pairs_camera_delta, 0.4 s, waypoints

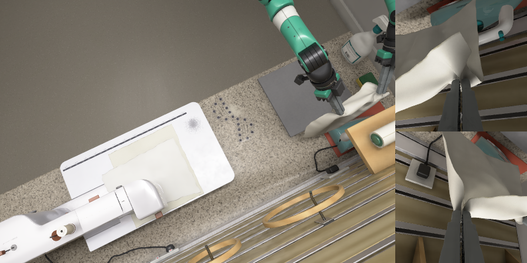R 462 -70 915, 60 54 59, 56 -81 17, 2. L 627 -142 962, 8 84 54, 99 -10 2, 2. Base. Camera 1944, 0 -21 -98

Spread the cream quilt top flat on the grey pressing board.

R: position x=+0 y=+4 z=+17 grip=+1 | L: position x=+0 y=+4 z=+17 grip=+2
